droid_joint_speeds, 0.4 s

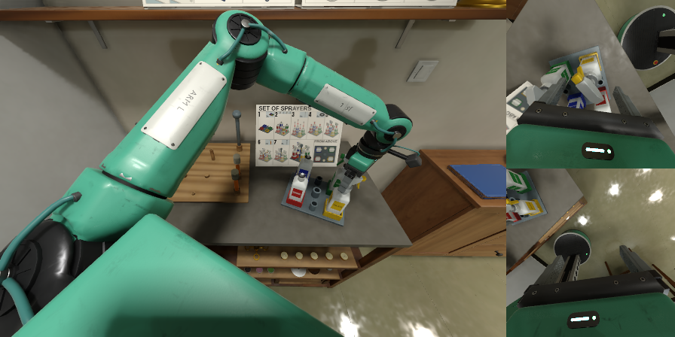R joints -9 130 25 112 131 -86 33, 452 -367 1293, 0 0 -100, 0 -100 0, 110. L joints 114 2 -120 83 -60 67 137, 588 -67 1066, 0 0 -100, -93 36 0, 93. Torso joints 696. Base. Head 29 46. Camera 126 37 1488, 61 34 -72, 49 -87 0

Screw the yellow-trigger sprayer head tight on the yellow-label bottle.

[0.00, 0.00, 0.00, 0.00, 0.00, 0.00, 0.00, 0.00, 0.03, -0.01, -0.04, 0.00, 0.04, -0.03, 0.33, 0.75, 0.000, 0.000, 0.000, 0.000, 0.00, 0.00]
